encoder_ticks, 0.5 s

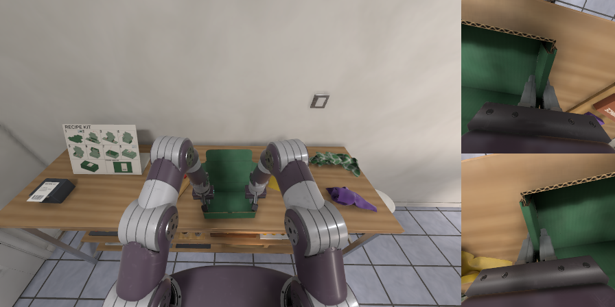R joints -11 44 18 97 -5 13 15, 479 -112 891, 13 1 -99, -2 100 0, 13. L joints -9 48 8 106 -6 10 16, 473 127 892, 13 -1 -99, -3 100 -1, 14. Torso joints 775. Base. Camera 26 0 1655, 72 0 -69, 0 -100 0
1922,2550,2255,3154,1989,2193,2215,13,1945,2597,2144,3251,1985,2159,2229,14,775,0,0,2048

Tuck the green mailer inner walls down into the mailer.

1923,2550,2255,3155,1986,2193,2216,0,1943,2592,2147,3251,1954,2163,2259,0,775,0,0,2048
